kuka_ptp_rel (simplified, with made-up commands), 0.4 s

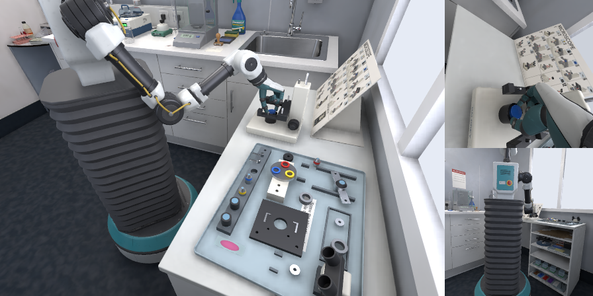R joints 23 9 97 0 -82 -7, 546 -318 908, 0 -21 -98, 100 3 -1, 14, tips 15 30 125, 14 73 126, 6 44 69, -10 40 62, -22 39 56. Torso joints 374. Base. Camera 53 -960 1382, 31 70 -65, 91 -42 -3

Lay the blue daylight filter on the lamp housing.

PTP_REL {A1 1.20, A2 0.23, A3 1.78, A4 0.27, A5 -2.96, A6 -0.17}
GRIP(32.9)
SET_thumb({thumb_x -0.1, thumb_y -17.4, thumb_z 0.3})
SET_index({index_x -0.1, index_y 11.6, index_z 0.2})
SET_middle({middle_x 0.0, middle_y 0.0, middle_z 2.1})
SET_ring({ring_x 0.1, ring_y 0.1, ring_z 1.6})
SET_little({little_x -0.6, little_y 0.0, little_z 1.0})
